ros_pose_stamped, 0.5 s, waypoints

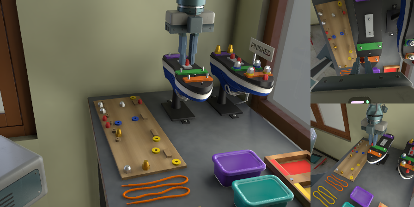R 585 -187 980, 0 -1 -100, 74 -67 1, 13. Base. Camera -107 -527 1229, 76 47 -44, 54 -84 3
pose: {position: {x: 0.5847, y: -0.1867, z: 0.9795}, orientation: {x: 0.915, y: 0.404, z: -0.001, w: 0.005}}
gripper: {position: 0.0128}
base: {forward: 0.0000, left: 0.0000, turn_left: 0.000}

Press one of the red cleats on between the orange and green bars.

pose: {position: {x: 0.6085, y: -0.2017, z: 0.9728}, orientation: {x: 0.913, y: 0.407, z: -0.002, w: 0.003}}
gripper: {position: 0.0000}
base: {forward: 0.0002, left: 0.0000, turn_left: 0.000}
